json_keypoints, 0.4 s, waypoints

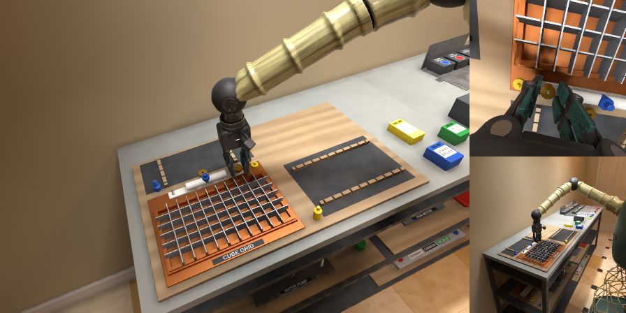R 793 -163 910, 0 0 -100, 47 88 0, 30. Base. Camera 340 217 1490, 57 -47 -68, -69 -71 -9
{"arm": {"points": [793.6, -162.9, 1030.2, 781.5, -184.7, 910.2, 805.0, -141.0, 910.1]}, "base": [0.0, 0.0, 0.000]}

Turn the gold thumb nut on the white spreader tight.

{"arm": {"points": [793.8, -163.3, 1030.8, 788.7, -172.0, 910.8, 798.2, -154.4, 910.8]}, "base": [0.1, 0.0, 0.000]}
